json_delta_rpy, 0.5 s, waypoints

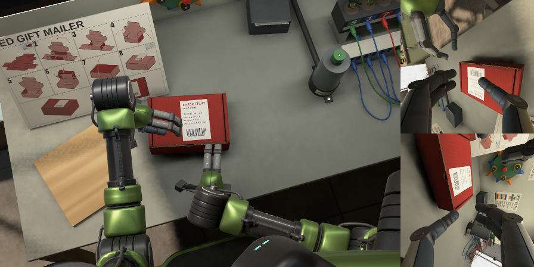R 389 -39 957, 82 -30 -48, 48 -10 87, 30, tips 0 -24 145, 12 23 147, -12 23 146. L 472 54 990, -26 -65 -72, 27 67 -70, 40, tips 0 29 146, 12 -28 146, -12 -28 147. Base. Camera 88 78 2168, 29 -8 -95, -27 -96 0

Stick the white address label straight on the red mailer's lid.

{"done": true}
